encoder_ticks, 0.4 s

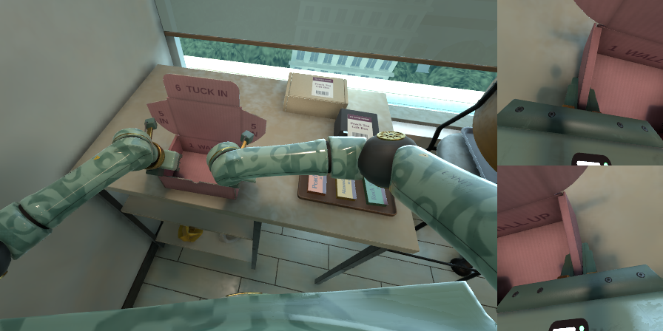R joints 65 8 -97 85 64 -99 133, 473 -5 25, 45 -11 -89, -26 -97 -1, 10. L joints 38 37 -54 96 56 -80 55, 522 200 28, 45 -11 -89, -25 -97 -1, 9. Torso joints 416. Base. Camera 112 -5 583, 57 -4 -82, -7 -100 0
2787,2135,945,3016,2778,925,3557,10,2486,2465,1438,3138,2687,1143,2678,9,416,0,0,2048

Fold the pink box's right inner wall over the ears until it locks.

2786,2135,946,3018,2778,923,3558,7,2482,2473,1441,3146,2695,1160,2664,5,416,0,0,2048
